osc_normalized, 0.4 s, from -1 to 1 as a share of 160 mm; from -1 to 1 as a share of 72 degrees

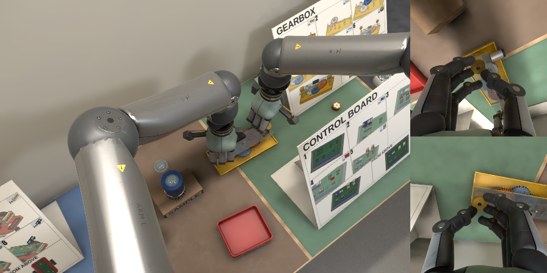R 613 -80 68, -1 1 -100, -51 86 1, 9, tips 0 -11 143, 23 16 146, 0 15 146, -23 5 142. L 553 65 68, -1 0 -100, 97 -26 -1, 9, tips 0 12 143, 23 -15 147, 0 -15 146, -23 2 140. Base. Camera 157 172 961, 45 -7 -89, -25 -97 -5

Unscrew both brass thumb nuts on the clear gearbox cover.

[-0.016, 0.023, 0.000, 0.001, -0.005, 0.309, 1.00, 0.000, 0.043, -0.036, 0.000, -0.026, -0.018, 0.000, -0.026, -0.011, 0.000, -0.026, -0.013, 0.027, 0.002, -0.001, 0.005, -0.003, 0.311, 1.00, 0.000, 0.017, 0.011, 0.000, 0.001, -0.004, 0.000, -0.006, 0.005, 0.000, -0.010, 0.009, 0.000, 0.000, 0.000]
